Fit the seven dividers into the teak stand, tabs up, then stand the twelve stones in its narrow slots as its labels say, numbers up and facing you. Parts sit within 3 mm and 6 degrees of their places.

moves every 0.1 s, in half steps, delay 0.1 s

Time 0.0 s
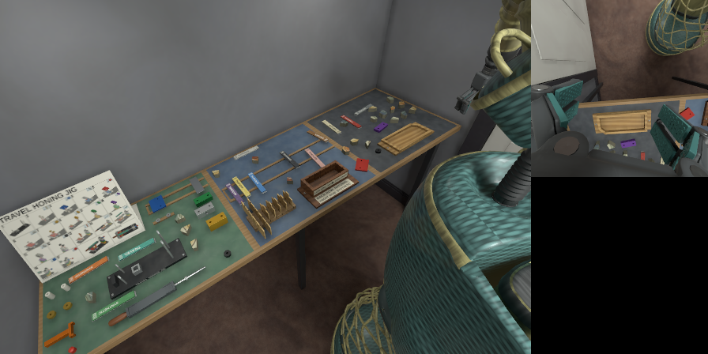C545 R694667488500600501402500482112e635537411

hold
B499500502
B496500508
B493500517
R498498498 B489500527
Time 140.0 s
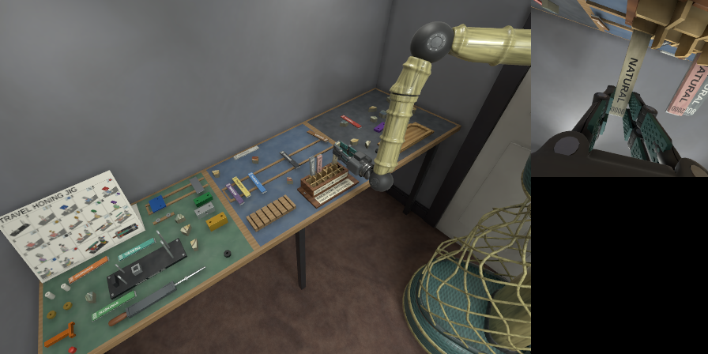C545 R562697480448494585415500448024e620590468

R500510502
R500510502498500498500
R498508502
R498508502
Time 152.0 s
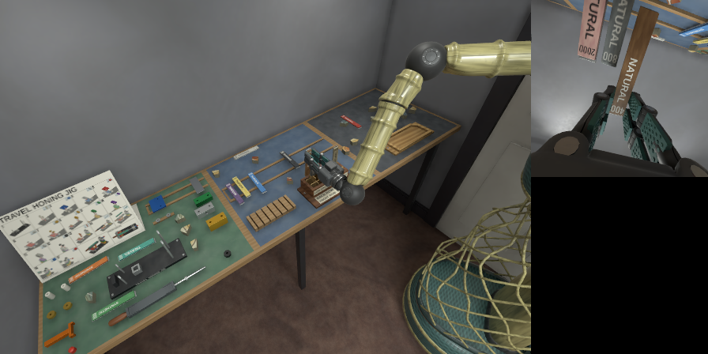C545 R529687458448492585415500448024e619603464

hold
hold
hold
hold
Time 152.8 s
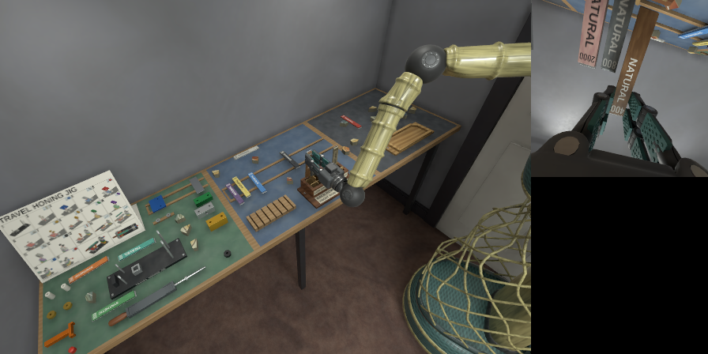C545 R529689458448492585415500448024e619604463

R500510498
R500510498
R501508496
R502506498
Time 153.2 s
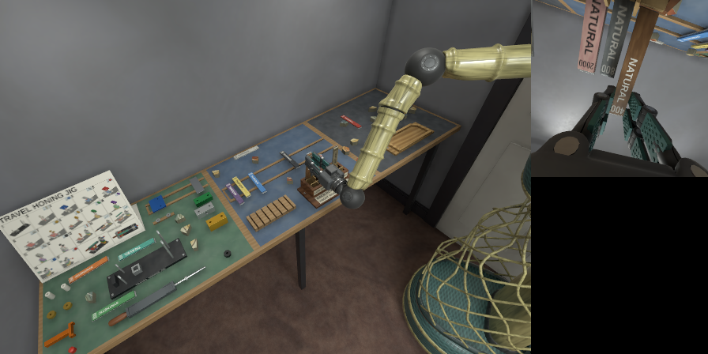C545 R529691458448492585415500448024e619606463

R502506498
R500508500
R498510502
R497510504
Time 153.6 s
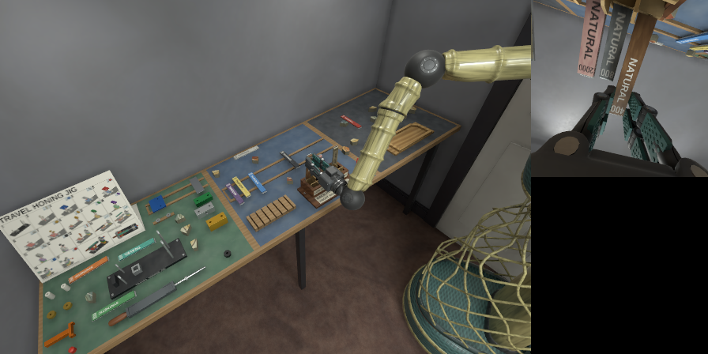C545 R529693457448492585415500448024e618608462

R499510504498500498500
R500510502
R500510502
R500510500498500500500
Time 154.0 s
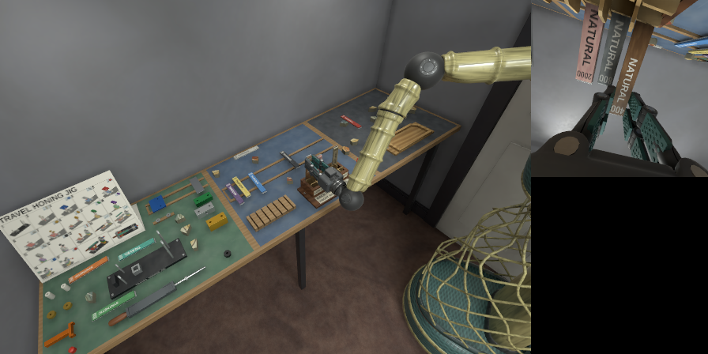C545 R529695458448493585415501448024e619609462

R500508502
R500508502
R500508502498498498500
R498510502
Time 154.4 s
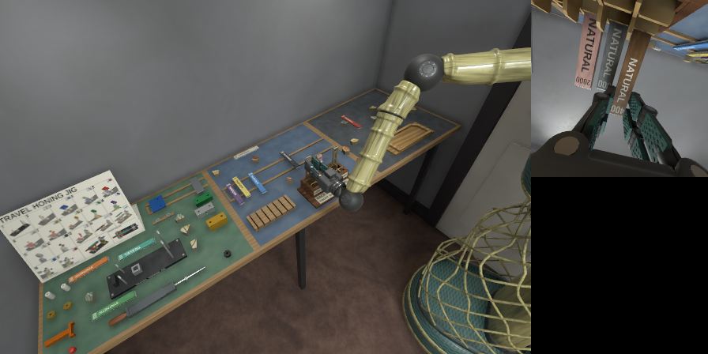C545 R529697458448494585415500448024e619611462

R497508504498500500500e504514511
R500510502e506520513
R500510502498500500500e505522515
R500510502e507518516
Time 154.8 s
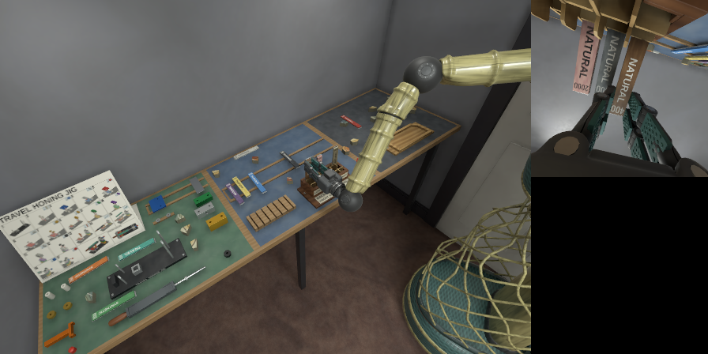C545 R529700459448496585415500448024e619613464

R500508502e506520513
R500508500500500500500
R500510500498500498500
hold
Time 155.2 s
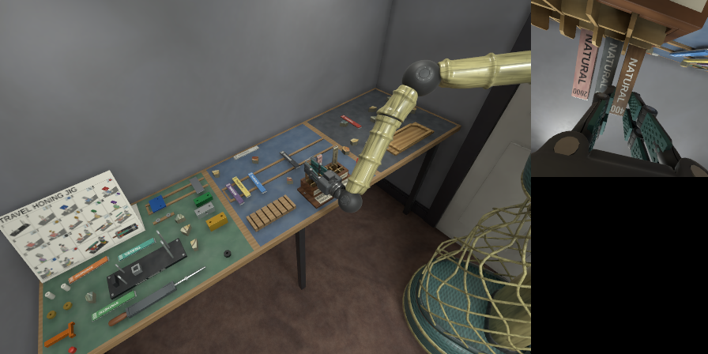C545 R528702459448497585415500448024e620618467

R500500500500500500500
hold
hold
R500502502494500497500
R501502504491500494500
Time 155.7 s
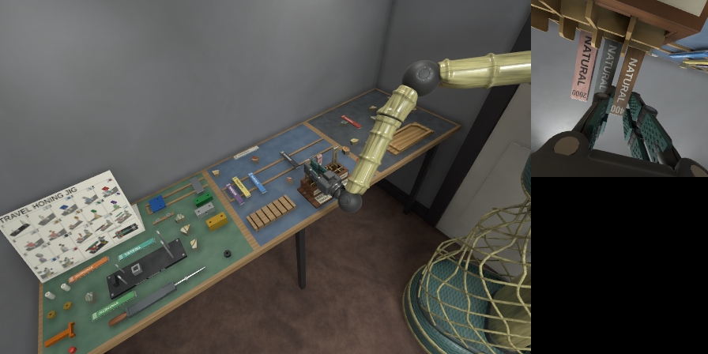C545 R528702459448498585415501448024e621618467

R501502504493500495500
R502504500494500497500
R500504498
R501504496
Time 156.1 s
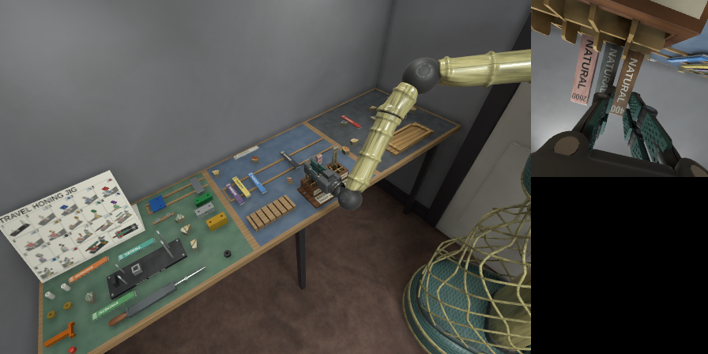C545 R528703460448503585415500448024e621617469

R501504496
hold
hold
R502500498498500498514
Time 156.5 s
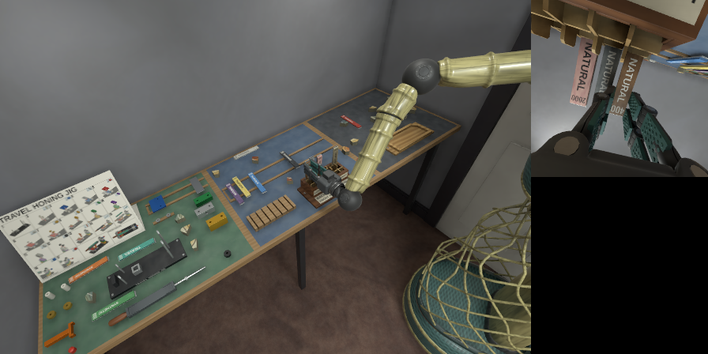C545 R528704460448503585415501448024e621617469

hold
hold
hold
R500500500
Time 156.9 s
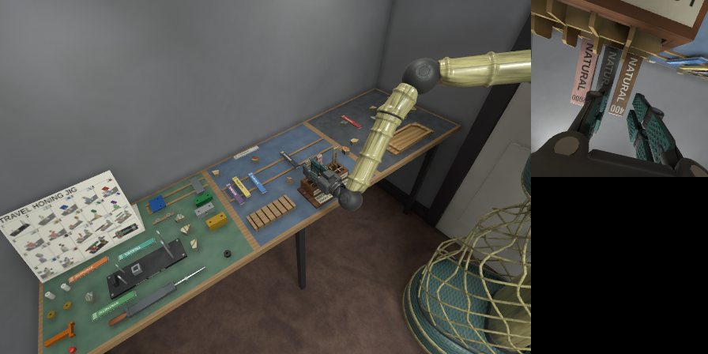C545 R528704460448504585415501448038e621617469

R501500496
R506498491
R514494480496500499500
R518486479491500494462
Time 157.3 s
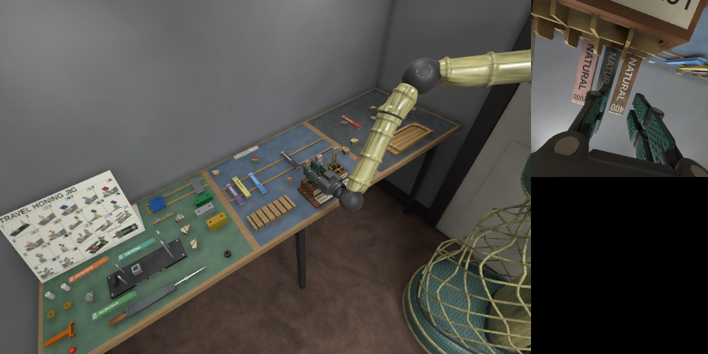C545 R529704458448504585415501448038e621617469

R510468500473500483500
R502450525456502472500
R503442531445502468500
R508444526441500465500
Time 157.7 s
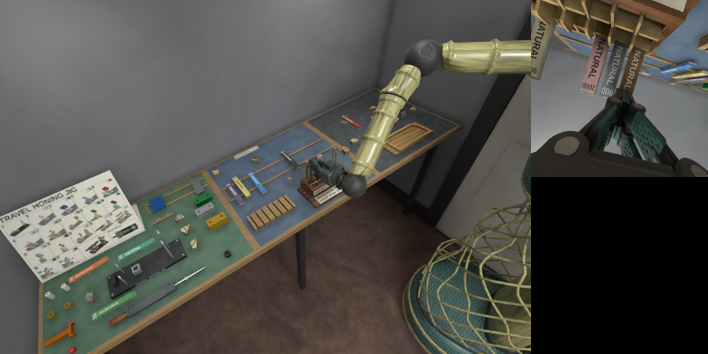C545 R531696459451531581414502448000e624606479

R507440532441500465500e561446611
R503442541447500468500e561468600
R496470544465500480500
R487502540481500491500
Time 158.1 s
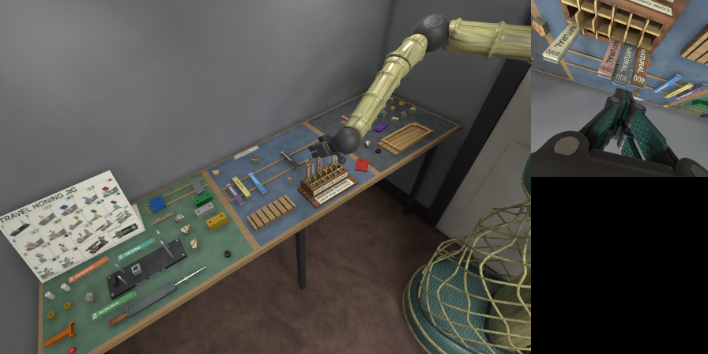C545 R532685466464570561415501448000e635595501

R485524530
R484526523
R488528520
R490526521500498500500
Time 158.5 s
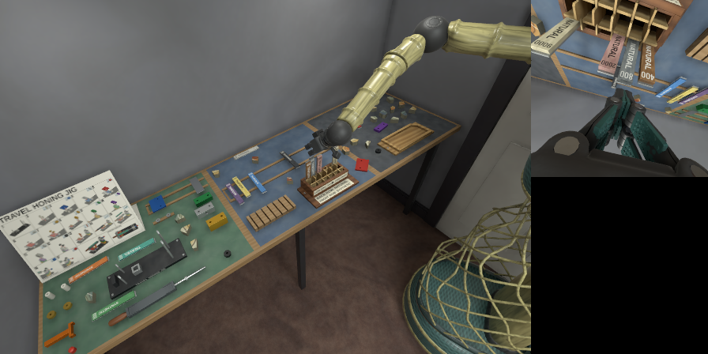C545 R529689473466574557415501448000e638597505

R494520513
R497514506
R501506496
R503502492
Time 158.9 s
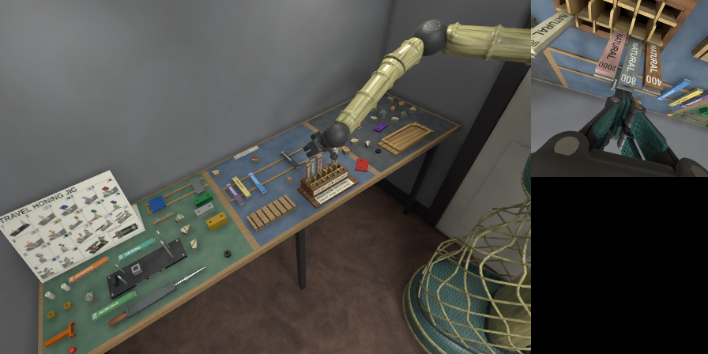C545 R528693475465574557415501447000e638600505

R505498493
R505498493
R505488493
R506478487
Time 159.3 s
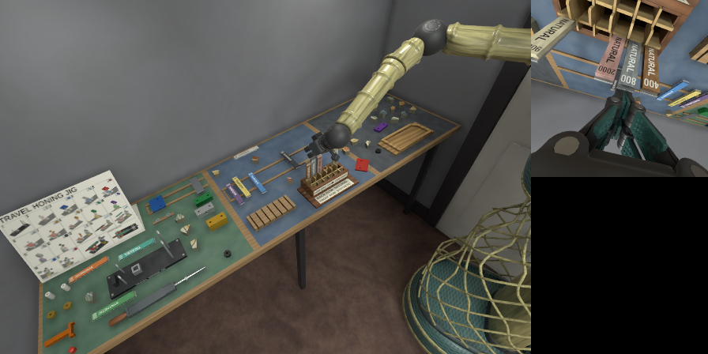C545 R529693474465574557415501447000e637600504

R512462480
R517454473e505476505
R515458474
R511472482
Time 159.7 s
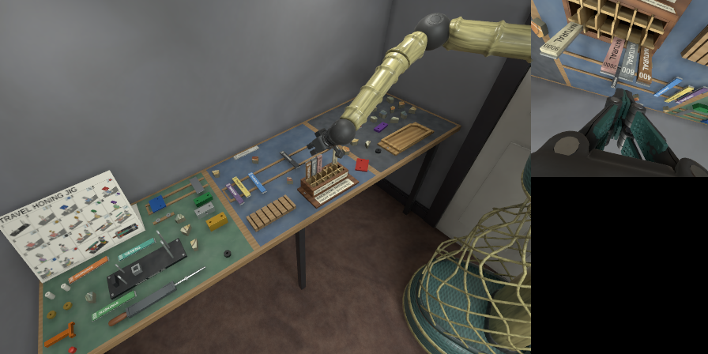C545 R532685469465574557415501447000e638595505

R504484491
hold
R500500500
hold
hold
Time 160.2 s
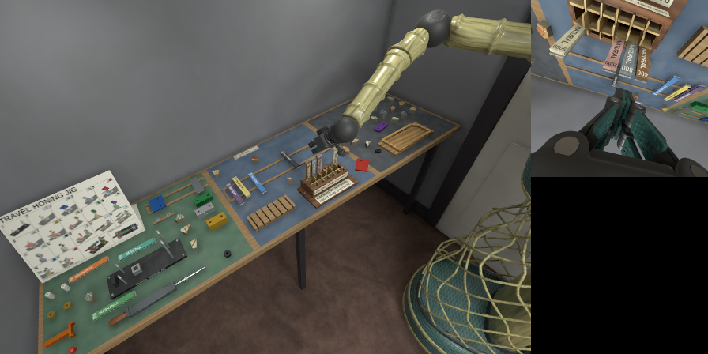C545 R533682467465574557415501447000e638593505

hold
hold
R502502500
hold
R500500500
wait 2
R503486496494500497538
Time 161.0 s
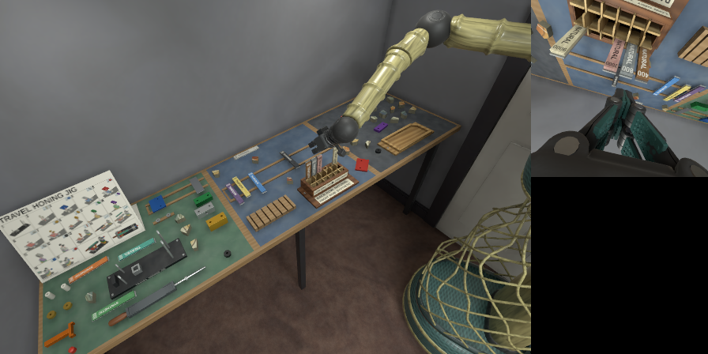C545 R533682467465574557415501447000e638593505

R506472491487500492500
R509456485482500489500
R511450484478500486500
R509456485480500488500
